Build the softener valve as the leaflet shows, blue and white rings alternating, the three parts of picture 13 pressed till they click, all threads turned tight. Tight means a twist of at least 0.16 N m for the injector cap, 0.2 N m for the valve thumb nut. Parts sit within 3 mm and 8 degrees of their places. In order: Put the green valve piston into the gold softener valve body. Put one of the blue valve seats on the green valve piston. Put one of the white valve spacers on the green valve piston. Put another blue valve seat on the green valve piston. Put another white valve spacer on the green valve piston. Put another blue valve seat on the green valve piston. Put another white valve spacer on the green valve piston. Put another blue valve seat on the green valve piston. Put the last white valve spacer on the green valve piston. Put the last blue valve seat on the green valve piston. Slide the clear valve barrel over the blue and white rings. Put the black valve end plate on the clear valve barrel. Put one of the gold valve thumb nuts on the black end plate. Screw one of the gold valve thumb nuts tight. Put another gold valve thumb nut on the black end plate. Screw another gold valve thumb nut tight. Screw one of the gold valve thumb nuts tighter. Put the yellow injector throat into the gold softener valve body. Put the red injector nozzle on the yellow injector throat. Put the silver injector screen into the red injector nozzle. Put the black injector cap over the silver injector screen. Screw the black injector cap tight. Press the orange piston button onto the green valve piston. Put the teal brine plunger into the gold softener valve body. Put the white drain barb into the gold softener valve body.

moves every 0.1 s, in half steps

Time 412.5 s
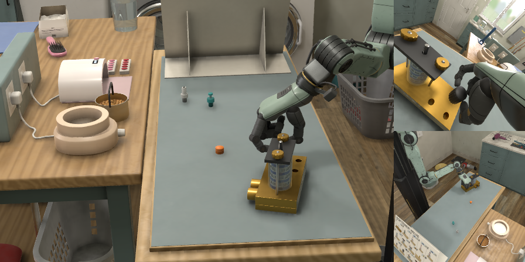C526 R541680597501600498401501512013t504533629i540578630m508553585r486550575e619644666

Rt507510499i495491498
Rt507506499
Rt508505498i495494497
Rt509504498i493495497
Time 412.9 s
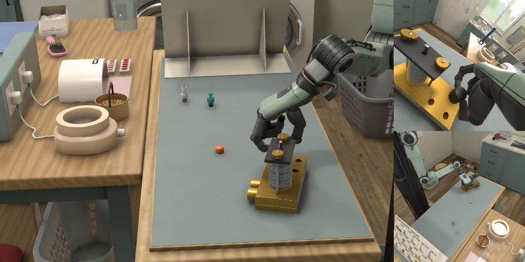C526 R541680597501600498401501512009t507536630i538575631m508553585r486550575e620644666

Rt510504498i492495497
Rt511504497i492495496
Rt511504497i492494496
Rt511505496i493492496
